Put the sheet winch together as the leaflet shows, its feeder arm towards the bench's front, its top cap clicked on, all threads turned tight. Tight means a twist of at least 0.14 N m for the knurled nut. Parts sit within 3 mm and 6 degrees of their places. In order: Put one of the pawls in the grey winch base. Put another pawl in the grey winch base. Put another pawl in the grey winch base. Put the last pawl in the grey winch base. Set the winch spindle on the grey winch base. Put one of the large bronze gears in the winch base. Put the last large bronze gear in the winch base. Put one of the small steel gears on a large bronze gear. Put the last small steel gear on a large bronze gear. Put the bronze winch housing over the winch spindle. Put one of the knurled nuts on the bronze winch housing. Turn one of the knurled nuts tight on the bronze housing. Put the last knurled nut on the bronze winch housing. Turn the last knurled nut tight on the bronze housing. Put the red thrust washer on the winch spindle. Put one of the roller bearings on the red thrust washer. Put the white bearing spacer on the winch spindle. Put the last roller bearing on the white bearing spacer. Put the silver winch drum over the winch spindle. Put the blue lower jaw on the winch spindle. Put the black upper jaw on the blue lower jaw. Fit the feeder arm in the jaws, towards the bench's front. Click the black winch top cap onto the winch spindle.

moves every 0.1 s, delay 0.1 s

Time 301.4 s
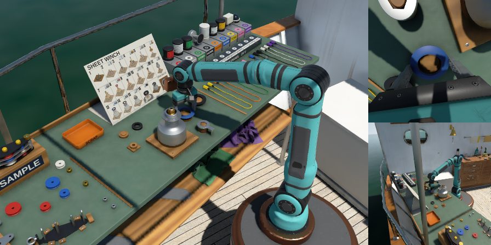C539 R500782614500600500416500446090

R499435492
R497434487
R494437479
R491441471
R488451460
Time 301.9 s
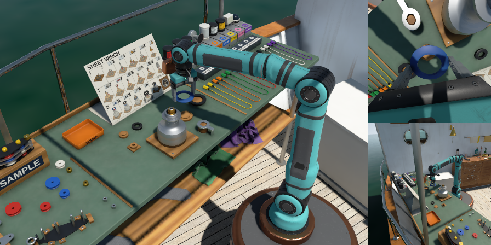C539 R498755609500600500416500446090

R485461451
R482475443
R481484439
R480493438
R482498441
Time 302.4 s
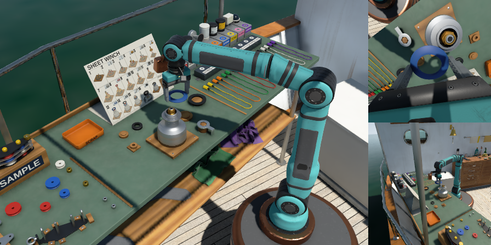C539 R490741586501600501416501446090

R487509456
R493518474
R498517490
hold
hold
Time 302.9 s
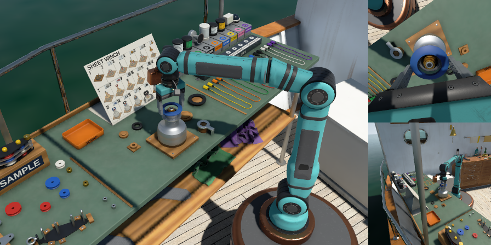C539 R485746572501600500416501446090

R501499500
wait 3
R502503500
R502507500
R502511500
R502512500
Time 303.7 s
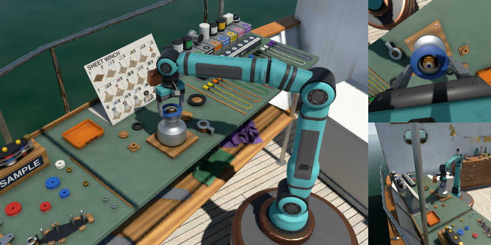C539 R485747572501600500416500446090

R502512500
R502511500
hold
hold
R501499500
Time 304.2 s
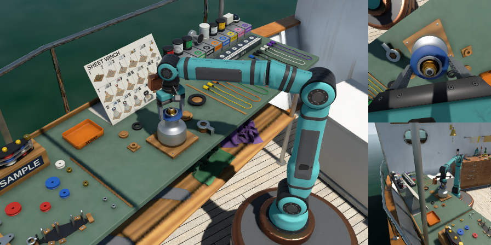C539 R486753572501600500416500446090

hold
hold
R501499499500500501510
hold
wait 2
R501491500
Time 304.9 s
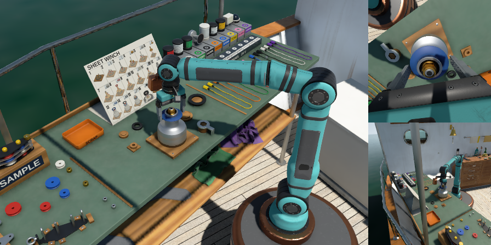C539 R485753572500600500416500446100

R501478500
R504467507
R509466519
R515477534500500500508
R520495546
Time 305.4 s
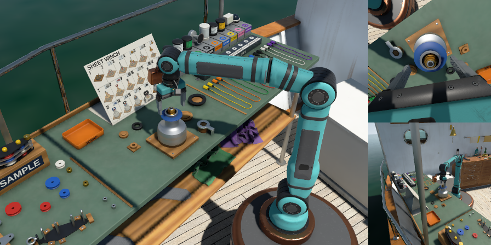C539 R486744574500600500416500446100

R523510553
R524518556
R524519557
R524519557
R525519557
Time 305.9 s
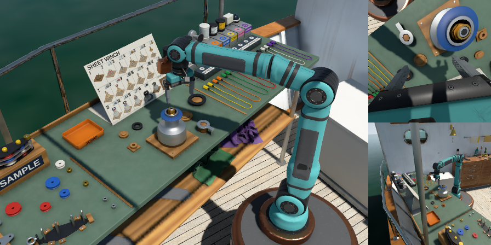C539 R495747596500600499416499446108

R524519557
R524519556
R523520557
R524522556
R523525554
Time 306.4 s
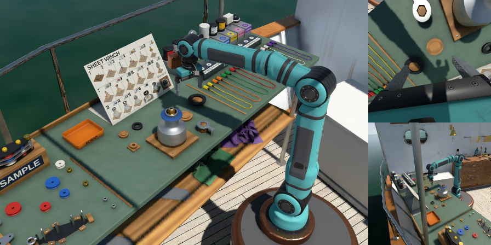C539 R506756621500600499416499446108

R521532549
R518540543
R514544532
R509541519
R504530508
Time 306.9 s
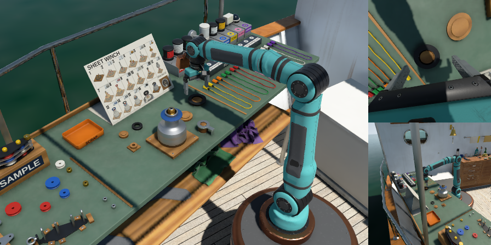C539 R515771642500600499416499446108

R501516502
R501505500
hold
hold
hold
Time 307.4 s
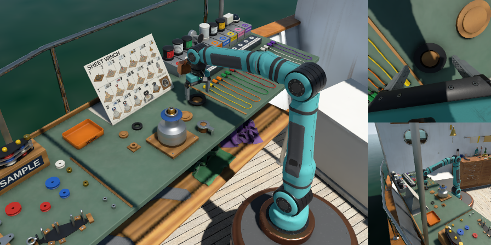C539 R516780644500600500416500446108

hold
hold
R500498499
hold
R500499499
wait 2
R501507499
R501514499
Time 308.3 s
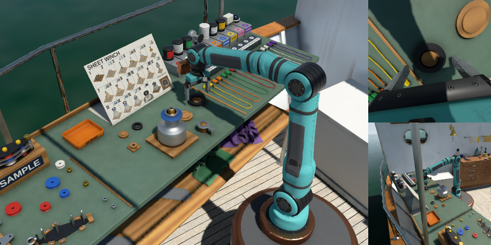C539 R515780644500600500416500446108

R500520499
R500518499
R500512499
hold
hold
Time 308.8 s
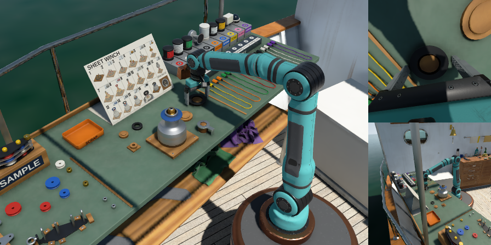C539 R515787644500600500416500446108

R501498499500500500460
R501499500500500500460
R501499500500500500460
R501499500501500500490
R501499499501500500490
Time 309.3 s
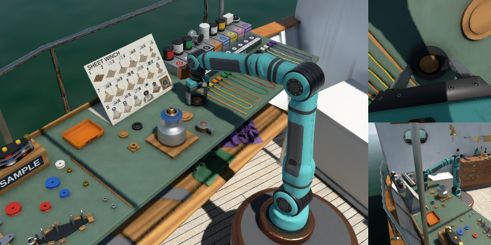C539 R515787644500600500416500446090

R501499499500500500490
hold
hold
hold
hold
R501485500
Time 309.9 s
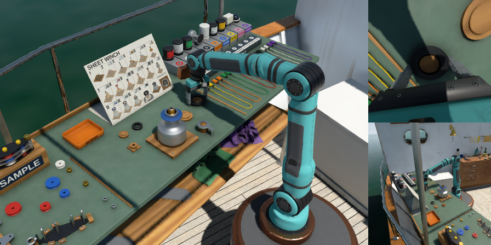C539 R515787644500600500416500446090

R501470499
R499451496
R497441490
R493437482
R490439472
